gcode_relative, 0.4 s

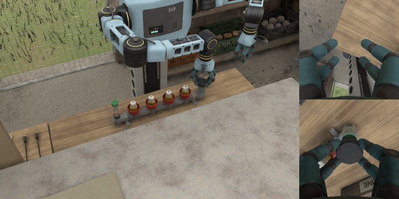R 358 89 914, 0 -1 -100, 60 80 -1, 27, tips 19 -21 130, 19 22 130, -19 23 130, -19 -22 130. L 312 334 951, 0 0 -100, 44 -90 0, 39, tips 19 28 131, 19 -27 131, -19 -27 131, -19 27 131. Base. Camera 1196 -472 1783, -67 24 -70, 37 93 -3

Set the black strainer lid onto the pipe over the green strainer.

T1 G91 G1 X-2.7 Y7.8 Z-5.6 A-5.2 B3.7 C-0.2 S11.6
T2 G91 G1 X0.0 Y0.3 Z-0.1 A0.0 B0.0 C0.0 S38.4
